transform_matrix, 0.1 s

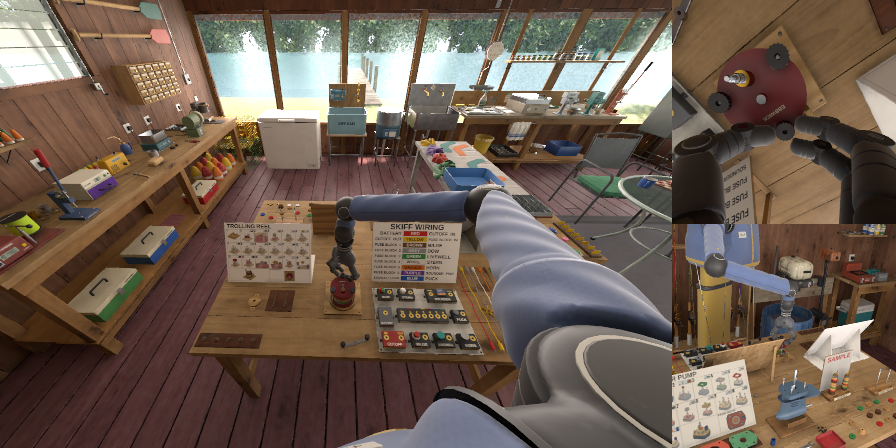R 719 -304 104, 0 0 -100, 88 47 0, 19, tips 0 -21 158, 15 22 161, -15 19 160. Base. Camera 137 -40 932, 72 -28 -63, -37 -93 0
matrix: -0.471 0.882 0.000 0.719 0.882 0.471 0.001 -0.304 0.001 0.001 -1.000 0.104; gripper: 0.019; thumb: 0.000 -0.021 0.158; index: 0.015 0.022 0.161; middle: -0.015 0.019 0.160
base: 0.000 0.000 0.000

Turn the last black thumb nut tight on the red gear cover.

matrix: -0.795 0.607 0.004 0.719 0.607 0.795 0.002 -0.305 -0.002 0.004 -1.000 0.104; gripper: 0.020; index: 0.015 0.021 0.160; middle: -0.015 0.021 0.160
